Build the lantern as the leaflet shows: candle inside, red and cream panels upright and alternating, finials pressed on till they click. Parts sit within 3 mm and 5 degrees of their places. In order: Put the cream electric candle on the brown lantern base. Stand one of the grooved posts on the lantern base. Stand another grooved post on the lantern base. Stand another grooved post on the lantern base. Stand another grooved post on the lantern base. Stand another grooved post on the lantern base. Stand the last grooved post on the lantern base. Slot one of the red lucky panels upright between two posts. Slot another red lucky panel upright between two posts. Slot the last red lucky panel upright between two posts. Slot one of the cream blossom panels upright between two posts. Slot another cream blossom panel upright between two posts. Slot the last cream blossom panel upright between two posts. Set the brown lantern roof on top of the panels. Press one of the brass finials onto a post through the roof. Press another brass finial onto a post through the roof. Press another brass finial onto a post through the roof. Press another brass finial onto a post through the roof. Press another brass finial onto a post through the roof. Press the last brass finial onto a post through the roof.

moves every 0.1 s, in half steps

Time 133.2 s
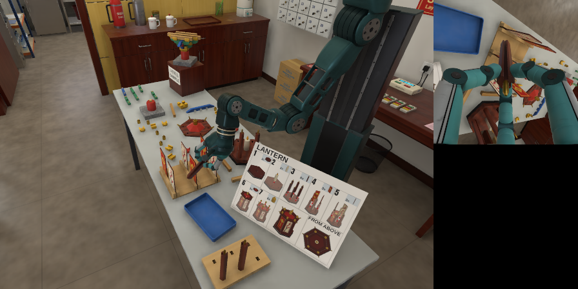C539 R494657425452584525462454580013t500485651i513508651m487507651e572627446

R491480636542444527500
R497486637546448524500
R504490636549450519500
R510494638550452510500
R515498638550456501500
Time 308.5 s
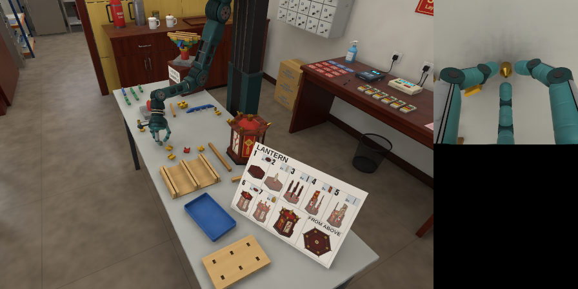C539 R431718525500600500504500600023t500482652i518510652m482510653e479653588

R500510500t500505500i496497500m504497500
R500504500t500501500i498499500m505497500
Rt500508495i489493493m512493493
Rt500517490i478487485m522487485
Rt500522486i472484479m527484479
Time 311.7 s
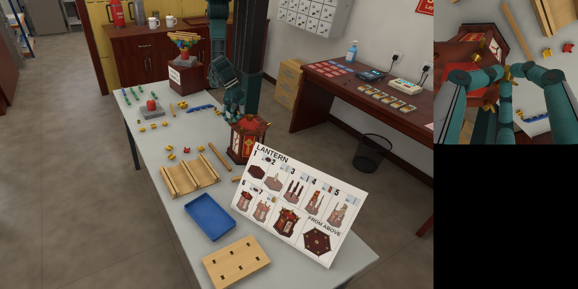C539 R526660495499600502414499552011t500489651i513508652m487507652e506641559

R631482488500466500500
R628498489500466500500m530484476
R609514492498472499500m530484476
R583524495499480498500m530484476
R547528497499488498500m530484476
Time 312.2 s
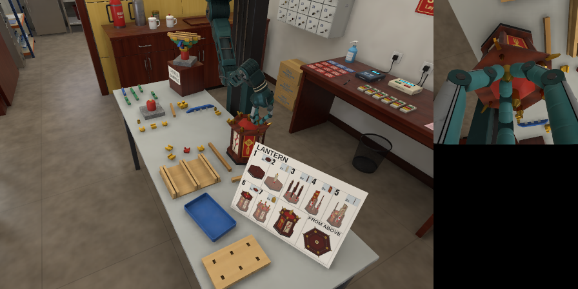C539 R553662493499600501405498530011t500489651i513508652m487507652e521635554

R519526499m530484476
R502518501m530484476
Rm530484476
Rt500521487m530484476
Rm530484476
Rm530484476
R498502499m530484476
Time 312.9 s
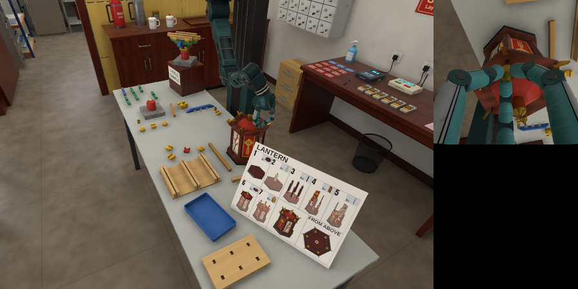C539 R555665493499600501404499529011t500489651i513508652m487507652e521636555

R498506499m530484476
R498510499m530484476
R500512500m530484476
R500512500m530484476
R499512502m531485476
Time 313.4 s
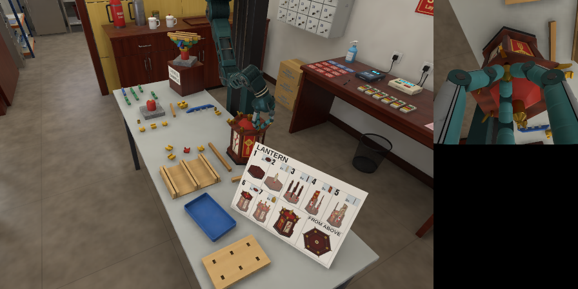C539 R554668493499600501404499529011t500489651i513508652m487507652e521637556

R499512502m531485476
R499512502m531485476
R500512500m531485476
R500512500m531485476
R500512500m531485476
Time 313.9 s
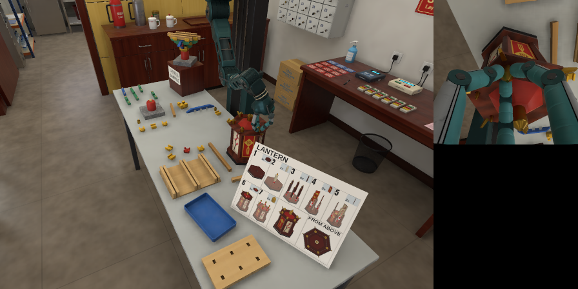C539 R554671493499600501404499529011t500489651i513508652m487507652e521638557

R499510502m531485476
R499510502m531485476
R499514502m531485476
R499518502m531485476
R499520504m531485476
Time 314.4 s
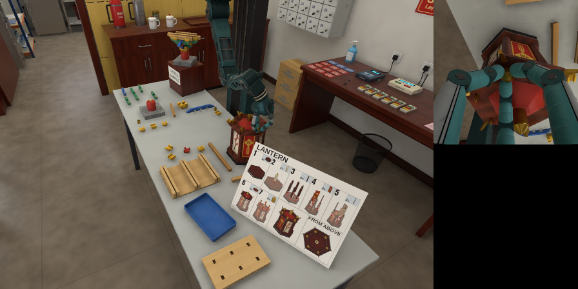C539 R554672493500600500404500529011t500489651i513508651m487507652e521638557

R499522504m531485477
Ri470483478m531485477
Ri470483478m531485477
Ri470483478m531485477
Ri470483478m531485477
R498514499t500512494i482490490m519491489
R501504496t500501499i498499499m502499499
R502498494t500499500i501500500m499500500
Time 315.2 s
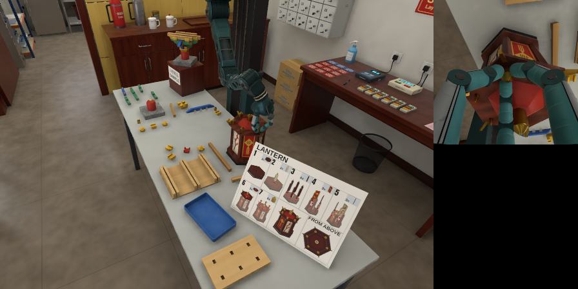C539 R554672493499600500404499529012t500488651i514508652m487508652e521638557

R502498494t500499500i501501500m499500500
R501490498t500499500i501501500m499500500
R500476500t500498500i502501500m499501500
R496460499t500490500i507504500m494504500
R488452497500502500500t500485500i511507500m488507499
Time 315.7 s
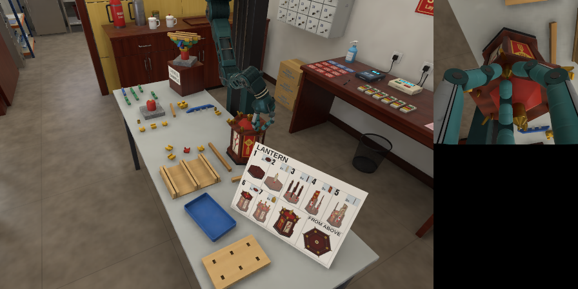C539 R554668492499600501404499529021t500483652i517510652m483510652e521636555

R466452494500508500500t500481501i515509500m485509500
R430458490501516498500t500485500i512507500m487507500
R397468495502524499500t500491500
R374482509504528499500t500496500
R370496531504528499500
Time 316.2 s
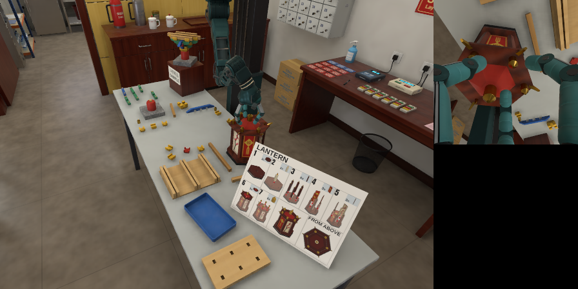C539 R535658492500600502410500543058t500463652i533519652m467519652e512636553

R373510550504526501500
R378520560504524501500
R382528561504526501500
R382534561504528501500
R381538559502530501500
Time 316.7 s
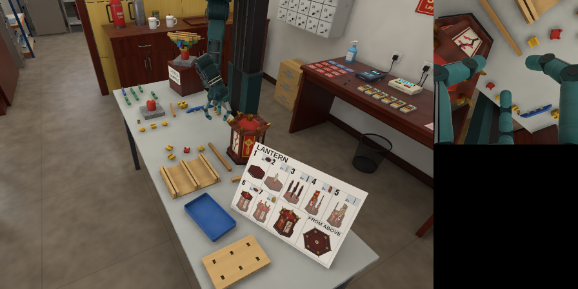C539 R504663506502600504423499563059t500462652i533519652m467519652e497646566

R381542559499530502500
R385542560499530502500
R386542561501532502500
R388544563502532501500
R388544563501532502500
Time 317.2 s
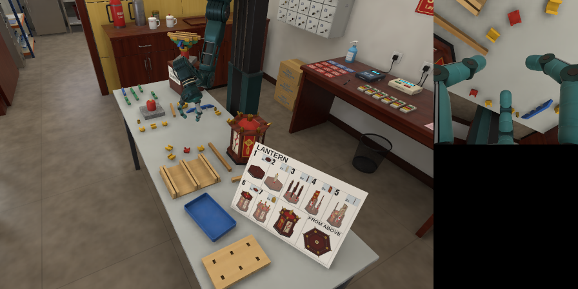C539 R474674521503600503443499582059t500462652i533519652m467519652e488653582

R387544565501532502500
R387542567499534502500
R389542567499534502500
R389540567501534502500
R389540567501532502500
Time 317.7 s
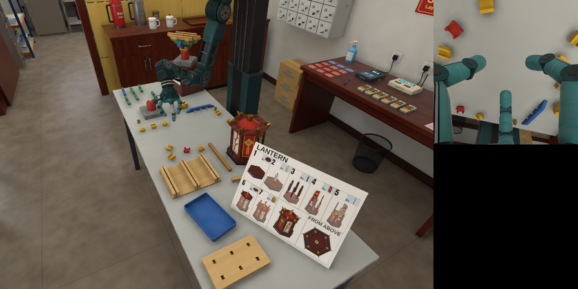C539 R445685539503600502470499595059t500462652i533519652m467519652e483655593

R388540569499532502500
R390542570499534502500
R389540572501534504500
R389538572501534504500
R389538572501534504500
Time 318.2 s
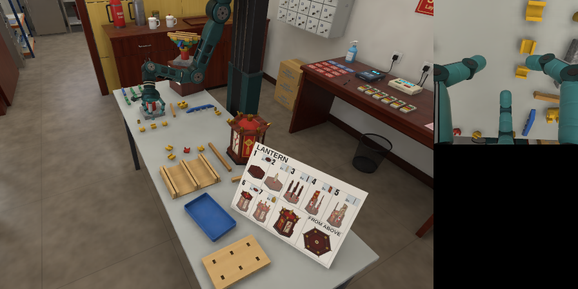C539 R416695557503600501499499600059t500462652i533519652m467519652e473653599

R391538572499534504500
R396536570499532504500
R409530563499528504500
R427524552501522504500
R451516534501516504500
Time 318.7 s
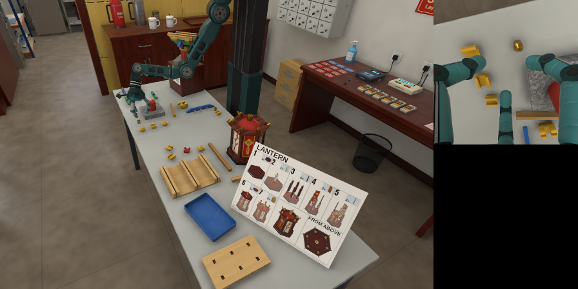C539 R392704574501600500526500597059t500462652i533519652m467519652e461648604

R474508517
R490502505499504502500
hold
hold
R499512502t500502500i499499500m501499500
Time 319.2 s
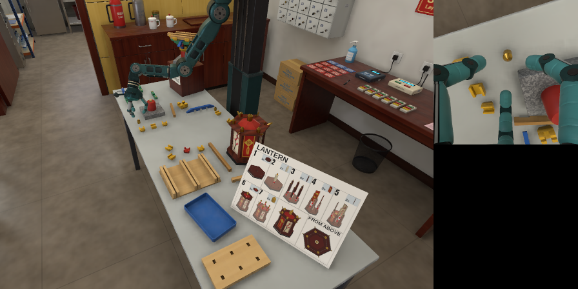C539 R388705577500600499530500595059t500462652i533519652m467519652e459647605

R499528504t500507500i494496500m506496500
R499550504t500511500i490494500m510494500
R499562502t500511500i490494500m510494500
R499556502t500511500i490494500m510494500
R500538500t500511500i490494500m510494500
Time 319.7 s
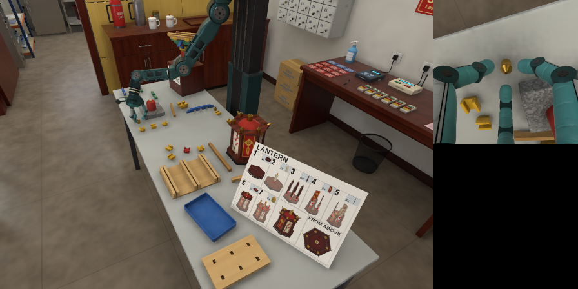C539 R388717577501600500530500595034t500476652i522513652m478513652e457645605

R500522500t500511500i490494500m510494500
R500512500t500506500i495497500m505497500
Rt500507497i491495496m509495496
Rt500514492i482489488m519489488
Rt500522487i472484479m528484479
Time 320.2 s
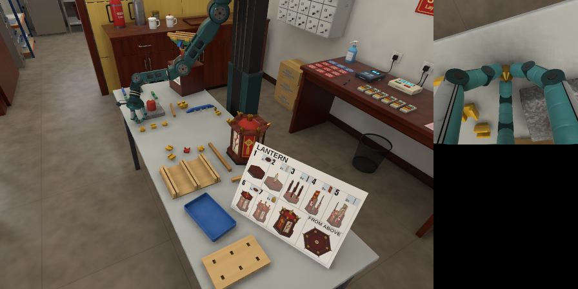C539 R388720577500600500530500595013t500486651i513507652m487508652e456645605

Rt500520488i474485481m526485481
Rt500514492i481489488m520488487
hold
hold
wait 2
R500482500
